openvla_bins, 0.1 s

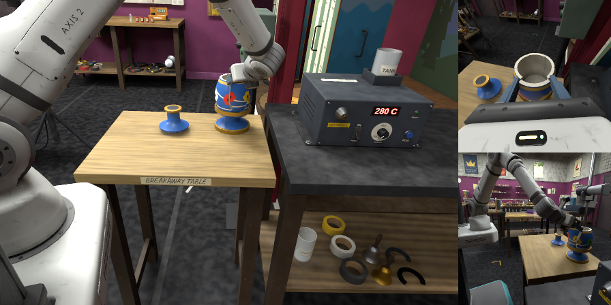R 34 -234 911, -27 -2 96, 95 -18 26, 63. Camera 465, 4 -85 -52

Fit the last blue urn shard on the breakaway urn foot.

128 129 129 128 128 128 124
